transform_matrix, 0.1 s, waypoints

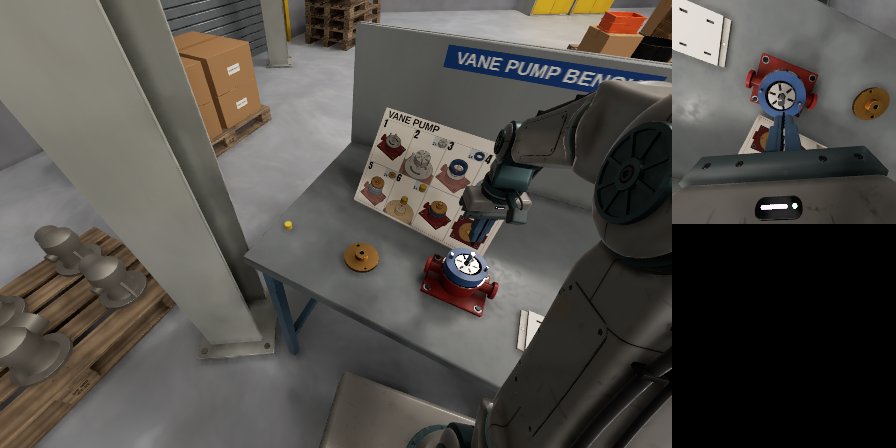R 485 18 1036, -1 -1 -100, -27 96 -1, 3. Base. Camera -1 177 1515, 64 22 -74, 32 -95 0
matrix: -0.964 -0.266 -0.009 0.485 -0.266 0.964 -0.011 0.018 0.011 -0.008 -1.000 1.036; gripper: 0.003
base: 0.000 0.000 0.000

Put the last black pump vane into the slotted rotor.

matrix: -0.946 -0.323 0.001 0.487 -0.323 0.946 -0.005 0.022 0.001 -0.005 -1.000 1.019; gripper: 0.000
